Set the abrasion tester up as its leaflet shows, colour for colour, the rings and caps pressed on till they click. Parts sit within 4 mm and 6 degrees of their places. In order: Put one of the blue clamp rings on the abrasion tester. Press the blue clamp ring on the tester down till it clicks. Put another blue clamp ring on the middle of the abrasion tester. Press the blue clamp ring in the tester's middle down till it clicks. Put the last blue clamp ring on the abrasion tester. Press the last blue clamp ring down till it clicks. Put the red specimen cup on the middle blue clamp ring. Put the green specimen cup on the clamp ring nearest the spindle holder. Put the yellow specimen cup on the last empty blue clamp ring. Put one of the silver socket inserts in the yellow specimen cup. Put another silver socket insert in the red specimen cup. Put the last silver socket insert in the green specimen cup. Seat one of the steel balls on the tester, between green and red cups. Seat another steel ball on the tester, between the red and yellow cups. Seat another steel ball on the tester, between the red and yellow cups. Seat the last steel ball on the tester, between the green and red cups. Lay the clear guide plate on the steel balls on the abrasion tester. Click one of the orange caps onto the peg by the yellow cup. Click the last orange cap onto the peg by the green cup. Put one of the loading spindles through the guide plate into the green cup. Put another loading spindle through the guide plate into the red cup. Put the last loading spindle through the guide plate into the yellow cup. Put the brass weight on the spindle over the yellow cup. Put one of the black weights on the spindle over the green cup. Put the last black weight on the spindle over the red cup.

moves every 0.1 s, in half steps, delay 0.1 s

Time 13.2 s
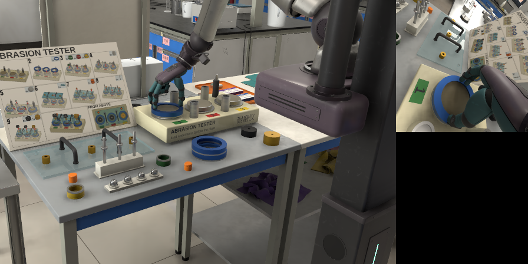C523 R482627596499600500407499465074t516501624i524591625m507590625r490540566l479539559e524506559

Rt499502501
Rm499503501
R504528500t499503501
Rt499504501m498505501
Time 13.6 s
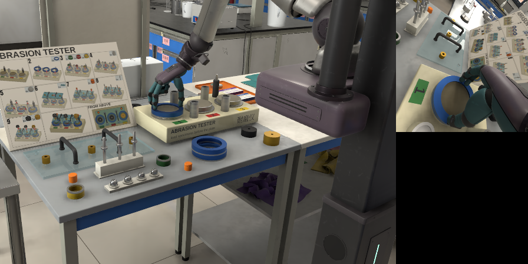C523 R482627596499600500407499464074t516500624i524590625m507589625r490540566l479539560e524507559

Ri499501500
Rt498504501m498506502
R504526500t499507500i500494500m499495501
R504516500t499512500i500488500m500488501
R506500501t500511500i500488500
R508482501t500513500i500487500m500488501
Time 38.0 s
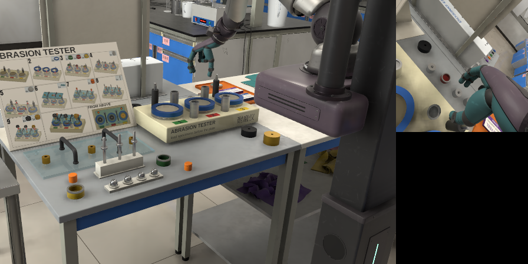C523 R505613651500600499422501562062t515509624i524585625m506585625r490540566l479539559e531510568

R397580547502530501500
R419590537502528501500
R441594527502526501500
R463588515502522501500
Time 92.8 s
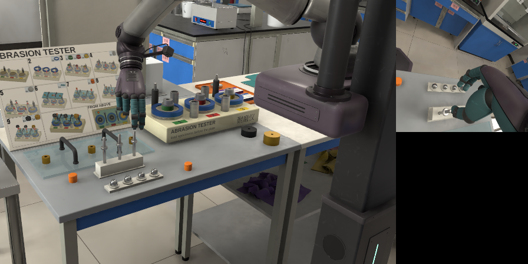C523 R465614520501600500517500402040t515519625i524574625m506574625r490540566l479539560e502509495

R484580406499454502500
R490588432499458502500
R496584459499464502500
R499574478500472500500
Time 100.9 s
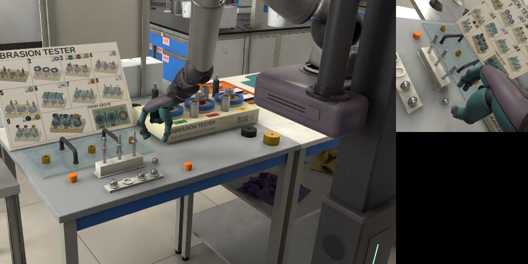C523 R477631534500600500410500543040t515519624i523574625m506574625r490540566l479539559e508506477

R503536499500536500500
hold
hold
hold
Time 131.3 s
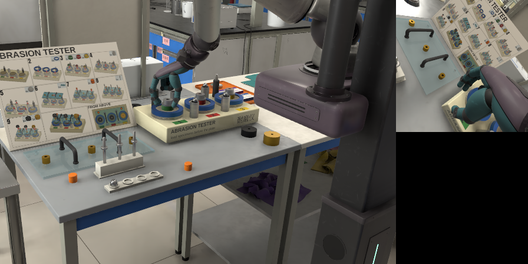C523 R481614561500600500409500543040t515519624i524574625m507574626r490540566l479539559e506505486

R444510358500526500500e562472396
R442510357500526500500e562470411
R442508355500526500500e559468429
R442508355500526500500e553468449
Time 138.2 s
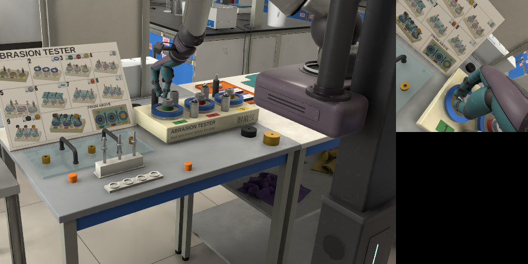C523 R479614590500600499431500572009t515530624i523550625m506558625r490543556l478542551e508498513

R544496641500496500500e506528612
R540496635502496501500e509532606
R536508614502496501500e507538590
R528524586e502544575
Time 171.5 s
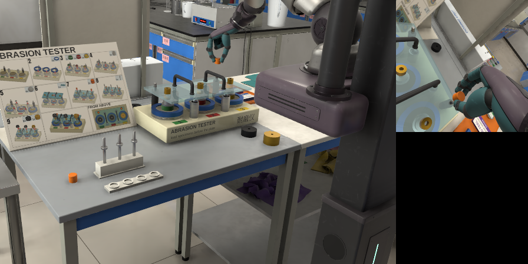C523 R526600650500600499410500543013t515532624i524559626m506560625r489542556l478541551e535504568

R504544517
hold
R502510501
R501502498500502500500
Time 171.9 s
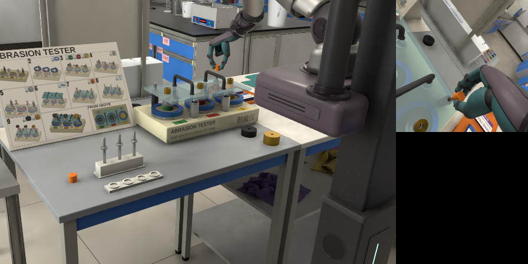C523 R526606652500600500412500548013t515532624i524559626m506560625r489542556l478541551e535508570

hold
hold
hold
R502504494507500505500
R501510492511500509500
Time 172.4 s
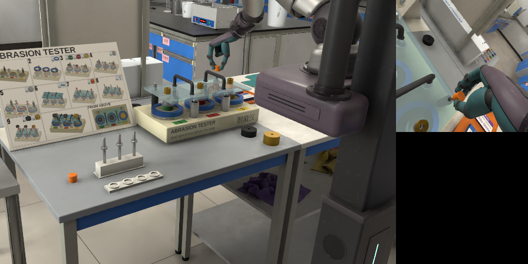C523 R526606652500600500413500549013t515532624i524559626m506560625r489542556l478541551e535508569

R502516490513500510500
R502518494
R502516496
R501514498
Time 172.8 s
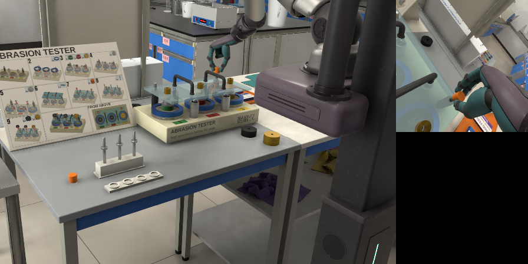C523 R526608652495600505413493548013t515532624i524559626m506560625r489542556l478541551e536507570

hold
hold
hold
hold
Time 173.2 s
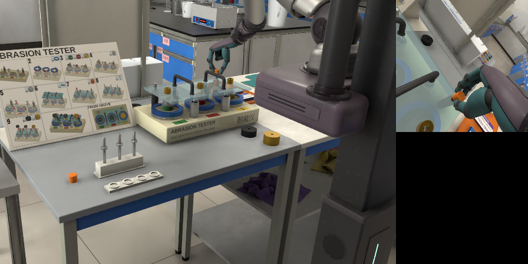C523 R525610651495600506413493548013t515532624i524559626m506560625r489542556l478541551e536508570

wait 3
R502498496
hold
Rt504522492i497486495
hold
R501500498
hold
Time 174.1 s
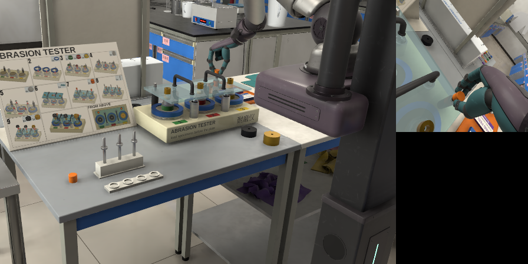C523 R525610651495600506413493548013t516532624i524559626m506560625r489542556l478541551e536508570

hold
R501506498
R501514498
R501518498
R501520498
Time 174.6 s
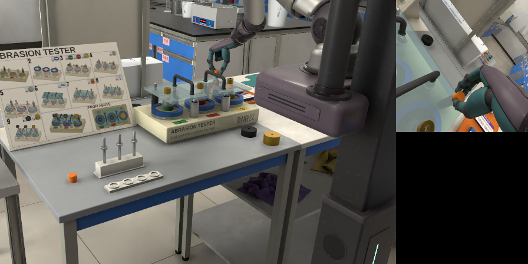C523 R525611651495600506413493548012t516532624i524559626m506560625r489542556l478541551e536508570

R501518498
R502516496
R502516496
hold
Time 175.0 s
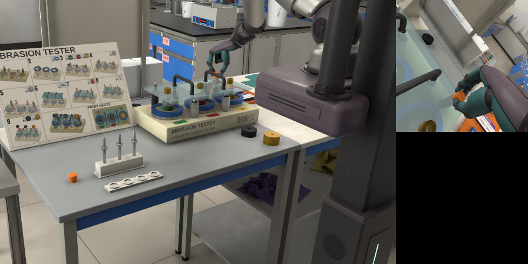C523 R525613652495600506413493548012t516532624i524558626m505560625r489542556l478541551e536510571

hold
R502508496t501517495i498490496m500492497
R502502496t500506499i499496499m500497499
Rt500499500i500501500m500501500
R502498496t500497500i500503500m500503500
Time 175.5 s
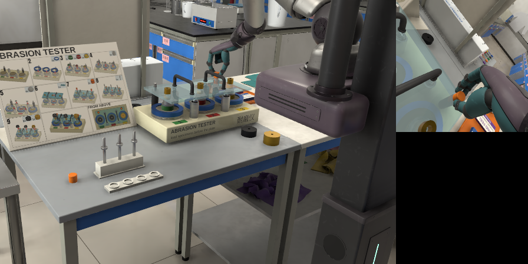C523 R525613652495600506413493548014t515531624i523559626m505560625r489542556l478541551e536510571

R502480496498498499500t501496500i500505500m500505500
R501456494500496500500t500486500i501517499m500515500r500500503l500500503
R497422488500490500500t500489500i500515500r500499504l500499503
R487400475500484500500t499493500i500510500m501508500r500500505l501498506
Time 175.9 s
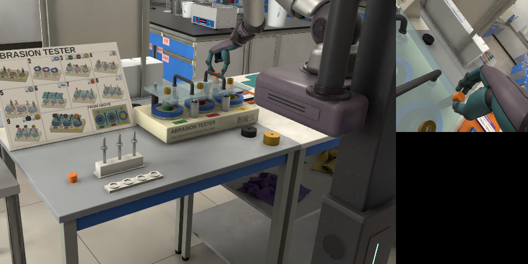C523 R525611651495600505412493548026t516525625i524566626m505567625r489542557l478541551e536508570

R471396451498478499500r500499505l501499503
R452408425498474499500r500500503
R434436400499472497500i500499500r500500502l500500502
R425464385499472497500r500500502e466448422
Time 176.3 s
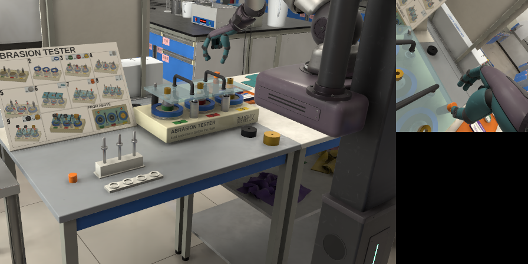C523 R521596645495600505408493539043t515518625i524576626m506575625r490541563l478540556e535498563

R420490376499472497500
R419508374498472499500l501500502
R417520373498472499500r500499501
R419524374498472499500
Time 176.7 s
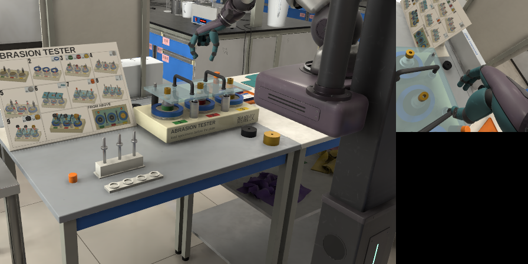C523 R509593628496600504403495525042t515518625i524575626m506575625r490541565l478539558e530491552

R419526374501470498500
R420526372501470498500r500500501
R420526372501470498500
R417526373498472499500
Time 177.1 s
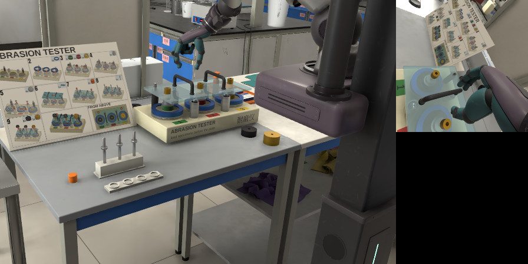C523 R496597608496600504401496510042t515518625i524575626m506575625r490540566l479539559e526487542

R419526374498472499500
R419528374498472499500e471502442
R421528375499472497500
R419526374499472497500
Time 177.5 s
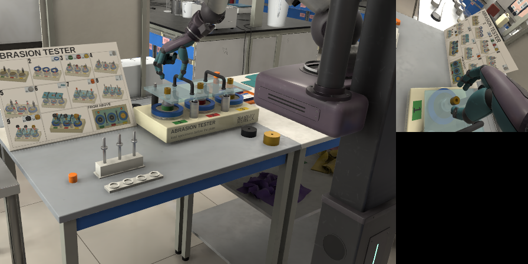C523 R481601587496600502400496493042t515518625i524575626m506575625r490541566l479540560e521487531

R419526374501472498500
R419526374500472500500
R419526374500472500500
R419526374498470499500
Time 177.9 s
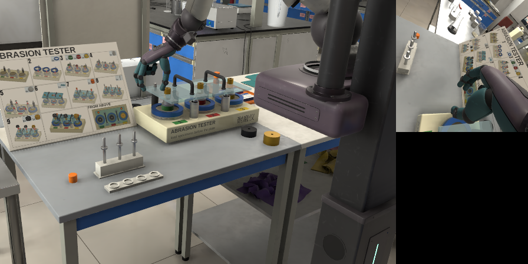C523 R470605570497600502402498480042t515518625i524575626m506575625r490541566l479540560e518487525

R419526374500470500500
R419526374500470500500
R420526372500472500500e468530443
R419524374499472497500
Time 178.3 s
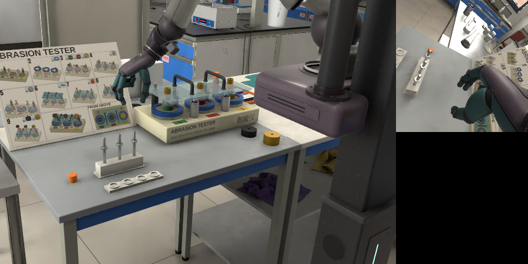C523 R455610548498600501407498463042t515518625i524575626m506575625r490541566l479540560e513491516

R420526372499472497500
R419526374500472500500
R421528375500472500500
R420532376500472500500
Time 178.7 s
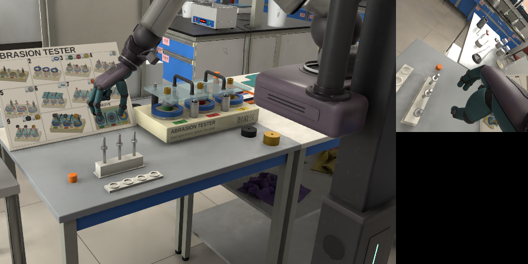C523 R444614531499600501413499451042t515518625i524575626m506575625r490541566l479540560e509496509

R423546380500472500500
R430562389500472500500
R444578408498474499500
R459588432498476499500
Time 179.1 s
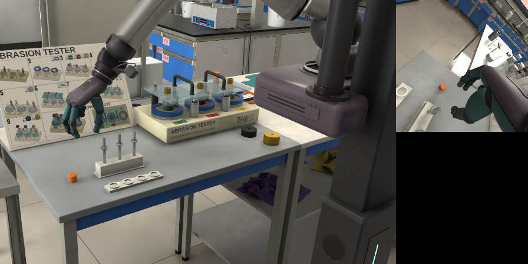C523 R430622511500600501423500437042t515518625i524575626m506575625r490541566l479540560e502509501

R475586457500480500500
R489576476500484500500
R497550488
hold
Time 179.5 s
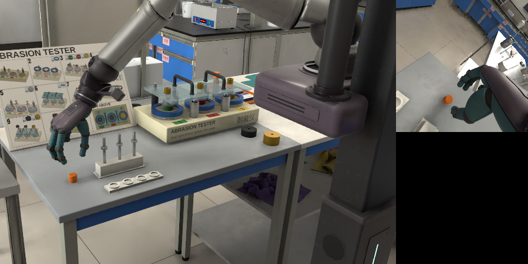C523 R426635504501600501430501429042t515518625i524575626m506575625r490541566l479540560e498521501

hold
hold
R503500499
hold
R502502501t500506500i500494500m500495500
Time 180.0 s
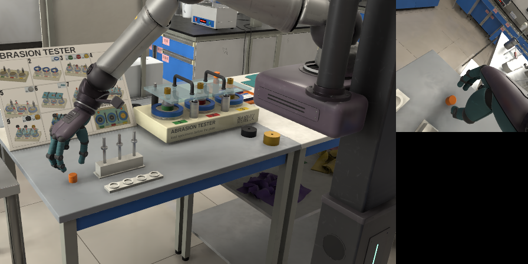C523 R425638503500600500431500428042t515518625i524575626m506575625r490541566l479540560e498522501

R504514502
R503530503499500502500i500494500m500495500
R504542502t500505500i500494500m500495500
R504544502t500505500i500494500m500495500
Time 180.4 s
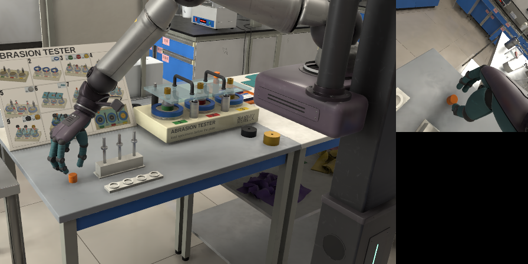C523 R425641503500600500431500428029t515524625i524568626m506569625r490541566l479540560e497525502

R502536501t500505500i500494500m500495500
R504528502t500505500i500494500m500495500
Rt500505500i500494500m500495500
Rt500502500i500498500m500495500
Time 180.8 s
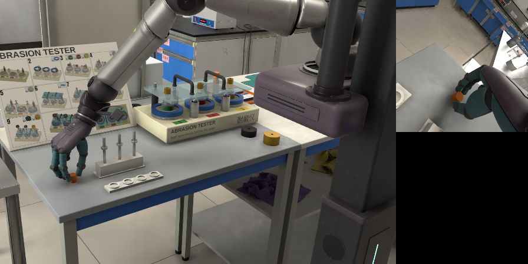C523 R425646504500600500431500428017t515530625i524561626m506563625r490541566l479540560e496529503

Rt500500499i500499499m500495500
Rt500507498i499495498m500499499
Rt501516496i499491498m500496498r500500497l500500498
Rt502519494i498490497m499495497
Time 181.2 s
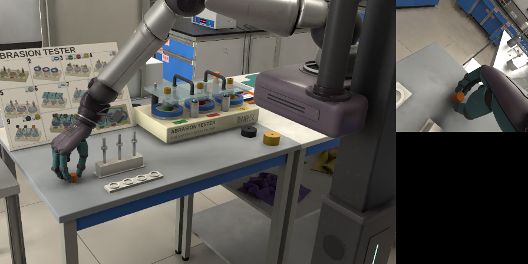C523 R425647504500600500431500428015t515531624i524559626m507561625r490541566l479540559e496529503

Rm499493497r500500497l501500497
Rt502517495r500500497
Rt502516495i498490497l501501498
Rr500500497l500500498
R504500500
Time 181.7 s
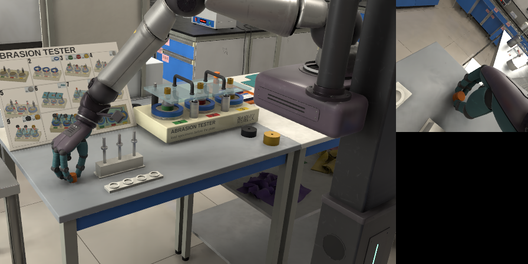C523 R425647504500600500431500428013t514532624i524559626m506561625r490541562l479540556e496529503

Rr500501497l500500498
hold
Rt503517495i498490496r500501497l500501498
Rt503520494i498488496m500491497l500501498
Rt503522493m500490496r500501498l500501498
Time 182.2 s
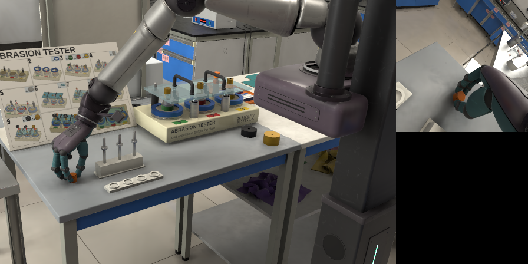C523 R426647504500600500431500428013t514532624i524559626m506561625r490541558l478541553e496529503

R503490499t503523492i498487495
R504472500500502500500i497487495m500490495r500501499l500501499
R507448509500506500500t503519493i497489495m500492496r500501499
R511422524500514500500t504516495i497491497m500493497
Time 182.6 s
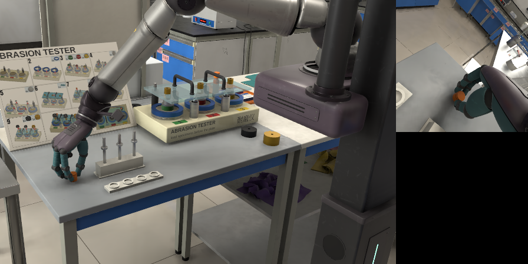C523 R426644504500600500430500428012t513532624i524558626m506560625r490543556l478542551e497527503

R524412552500520500500
R535416580500524500500
R547428607500526500500
R554444623500528500500t504518494i498488495m499492496
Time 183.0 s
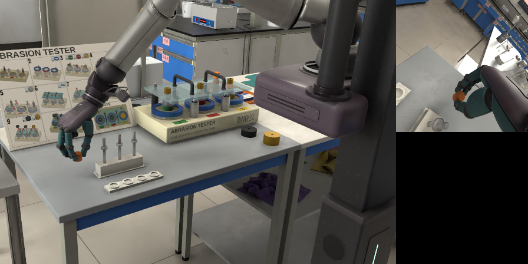C523 R429633512499600500424500436013t514532624i524559626m506561625r490543556l478542551e499517504

R557454631500530500500t503516495i498489496m500493497
R558460634500530500500m500493497
R560460635500530500500
R559460636500528500500
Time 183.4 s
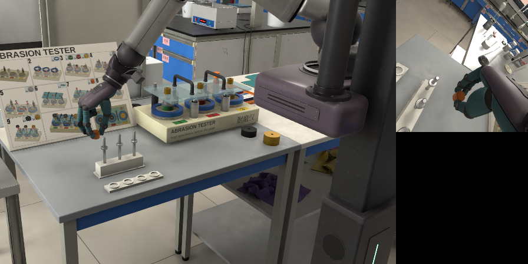C523 R438625535499600500413499450013t515532624i524559626m506561625r490543556l478542551e504506514

R560462635500528500500
R559462636500528500500
R559462636501530498500
R559460636501530498500
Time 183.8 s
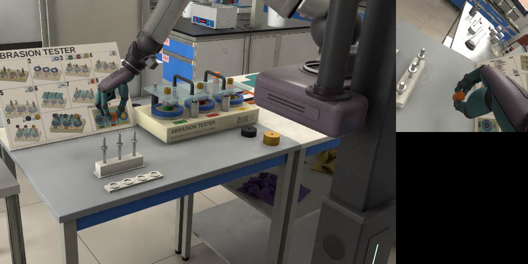C523 R447619555499600500407499464013t515532624i524559626m506561625r490543556l478542551e507502522

R559462636501530498500
R560462635500530500500
R559462636500530500500
R559462636500530500500
